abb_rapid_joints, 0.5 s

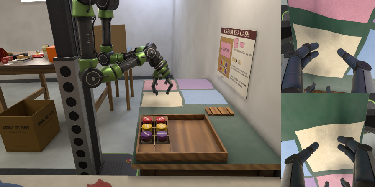R joints -32 -10 118 -23 -75 -145, 416 -64 82, 0 0 -100, -100 7 0, 45, tips 0 -32 145, 12 31 147, -12 31 146. L joints -22 -13 121 -17 -72 -154, 417 116 85, 0 0 -100, 100 7 0, 45, tips 0 32 146, 12 -30 146, -12 -31 146. Torso joints 719. Base. Camera 372 -1144 487, -7 93 -35, 100 6 -5
T_ROB_R: MoveAbsJ [-31.5,-10.0,117.6,-22.8,-74.5,-145.0], vmax, fine, tool0;
T_ROB_R: g_MoveTo 45.3;
T_ROB_R: Set_thumb [0.0,-31.5,145.4];
T_ROB_R: Set_index [11.5,30.8,146.5];
T_ROB_R: Set_middle [-11.5,31.0,146.4];
T_ROB_L: MoveAbsJ [-22.4,-13.4,121.2,-17.4,-71.8,-153.6], vmax, fine, tool0;
T_ROB_L: g_MoveTo 45.2;
T_ROB_L: Set_thumb [0.0,31.8,145.7];
T_ROB_L: Set_index [11.5,-30.4,146.4];
T_ROB_L: Set_middle [-11.5,-30.7,146.3];
Set_torso [719.1];
Set_base [0.0,0.0,0.0];

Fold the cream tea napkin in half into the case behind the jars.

T_ROB_R: MoveAbsJ [-32.0,-11.2,109.7,-24.4,-66.3,-140.7], vmax, fine, tool0;
T_ROB_R: g_MoveTo 44.2;
T_ROB_R: Set_thumb [0.0,-31.2,145.3];
T_ROB_R: Set_index [11.5,30.2,146.5];
T_ROB_R: Set_middle [-11.5,30.0,146.4];
T_ROB_L: MoveAbsJ [-22.3,-14.6,113.0,-18.5,-62.7,-150.5], vmax, fine, tool0;
T_ROB_L: g_MoveTo 44.6;
T_ROB_L: Set_thumb [0.0,31.7,145.8];
T_ROB_L: Set_index [11.5,-30.3,146.4];
T_ROB_L: Set_middle [-11.5,-30.6,146.3];
Set_base [-0.1,0.2,0.0];
